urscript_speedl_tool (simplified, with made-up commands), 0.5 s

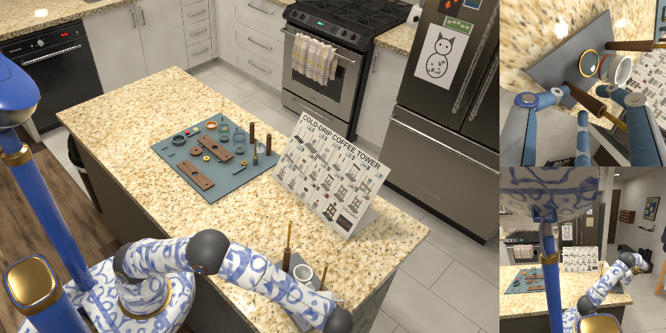R 190 1053 567, 0 78 62, 50 -54 68, 45, tips 0 -31 146, 27 16 146, -26 15 146. Base. Camera 1163, 0 68 73, 100 0 0

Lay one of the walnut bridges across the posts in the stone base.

speedl(in_tool([0.023, -0.011, -0.126, 0.01, -0.01, -0.01]), a=5)
rq_move(100)
set_thumb([0.000, -0.044, 0.000])
set_index([0.037, 0.022, 0.000])
set_middle([-0.040, 0.023, 0.000])
set_base([0.000, 0.000, 0.000])
